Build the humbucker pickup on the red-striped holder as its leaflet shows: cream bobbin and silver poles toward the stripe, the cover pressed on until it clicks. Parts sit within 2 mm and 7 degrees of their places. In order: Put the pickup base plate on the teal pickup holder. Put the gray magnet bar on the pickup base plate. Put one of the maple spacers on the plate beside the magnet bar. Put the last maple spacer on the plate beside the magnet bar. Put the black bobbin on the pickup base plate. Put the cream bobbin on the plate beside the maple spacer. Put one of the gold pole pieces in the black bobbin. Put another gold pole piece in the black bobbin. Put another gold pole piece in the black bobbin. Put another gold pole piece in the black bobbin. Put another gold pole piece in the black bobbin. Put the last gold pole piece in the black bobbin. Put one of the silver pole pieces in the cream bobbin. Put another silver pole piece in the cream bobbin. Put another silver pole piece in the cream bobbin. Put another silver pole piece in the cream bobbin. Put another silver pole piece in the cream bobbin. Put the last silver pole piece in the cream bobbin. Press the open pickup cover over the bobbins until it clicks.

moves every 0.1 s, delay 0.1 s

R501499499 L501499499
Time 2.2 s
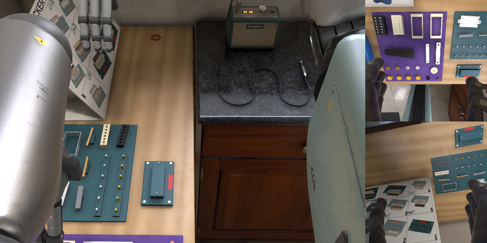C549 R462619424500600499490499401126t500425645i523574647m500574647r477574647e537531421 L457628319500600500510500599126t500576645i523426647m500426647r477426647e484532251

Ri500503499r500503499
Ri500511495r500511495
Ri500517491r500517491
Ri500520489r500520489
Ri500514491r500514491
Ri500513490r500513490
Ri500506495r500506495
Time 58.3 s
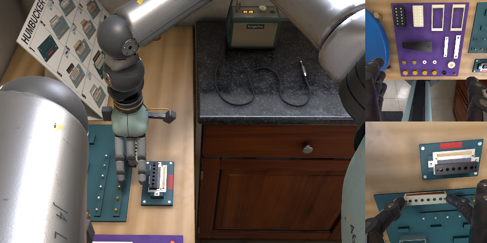C549 R476677382499600499498499400064t500457645i523587641m500539646r477583642e535577417 L464628298500600500510500599126t500576645i523426647m500426647r477426647e491532230

R532501471e502500500
R525502477
R516502485
R509501492
R503499497
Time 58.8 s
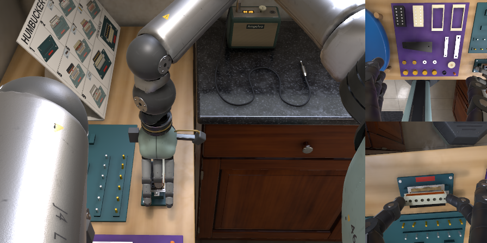C549 R490678370499600499498499400064t500457645i523586642m500539646r477583643e538578418 L464628298500600500510500599126t500576645i523426647m500426647r477426647e491532230

hold
hold
R501500499500499500500
R500502499
R501503499
R501502499500500501500
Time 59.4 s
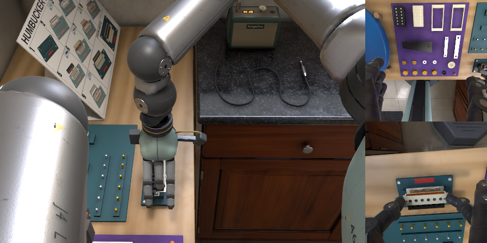C549 R490679370500600499499499400064t500457645i523586642m500539646r477582643e538578418 L464628298500600500510500599126t500576645i523426647m500426647r477426647e491532230

R501502499
hold
R500501499
R499501499
R500501499
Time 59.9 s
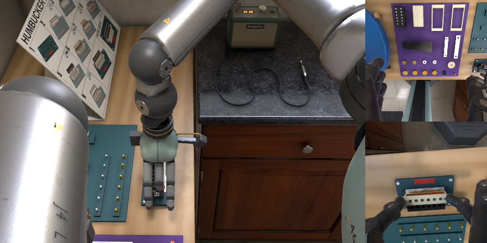C549 R489680370499600498499498400064t500457645i523586642m500539646r477582643e538579419 L464628298500600500510500599126t500576645i523426647m500426647r477426647e491532230

R500501499
R501501499
hold
R501500499
hold
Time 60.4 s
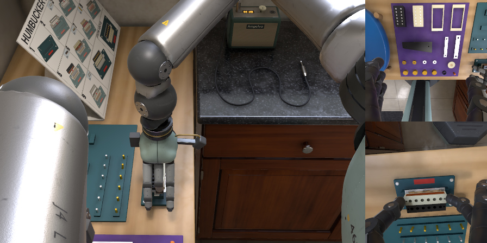C549 R489681370499600498499498400064t500457645i523586642m500539646r477582643e537579418 L464628298500600500510500599126t500576645i523426647m500426647r477426647e491532230

hold
hold
R501499499
hold
R501500499
Rt500505500i500504497m500493500
